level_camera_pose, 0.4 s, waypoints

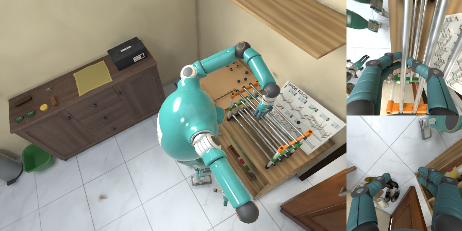R 145 1479 269, -1 100 2, 20 -2 98, 59, tips 0 -39 145, 12 37 146, -12 37 146. L 372 1074 639, 0 100 1, 89 0 46, 8, tips 0 13 145, 12 -12 147, -12 -12 146. Base. Camera 2115, -12 84 53, 99 14 0
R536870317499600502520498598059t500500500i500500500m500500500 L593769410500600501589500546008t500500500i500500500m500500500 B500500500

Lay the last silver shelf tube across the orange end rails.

R536870317499600502520498598060 L593769410500600501589500546016t500504500i500495500m500497500
